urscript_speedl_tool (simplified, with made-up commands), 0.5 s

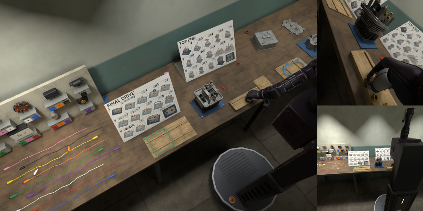R 517 1368 753, 0 100 0, -86 0 51, 2, tips 12 30 105, 13 51 105, 5 37 60, -8 34 54, -18 33 48. Base. Camera 1407, -5 88 48, 100 5 0

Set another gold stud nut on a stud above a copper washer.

speedl(in_tool([0.001, 0.004, -0.025, 0.00, -0.01, -0.01]), a=5)
rq_move(255)
set_thumb([0.000, 0.003, 0.000])
set_index([-0.001, -0.002, 0.000])
set_middle([0.000, 0.000, -0.009])
set_ring([0.000, 0.000, -0.003])
set_little([0.001, 0.000, -0.005])
set_base([0.000, 0.000, 0.000])
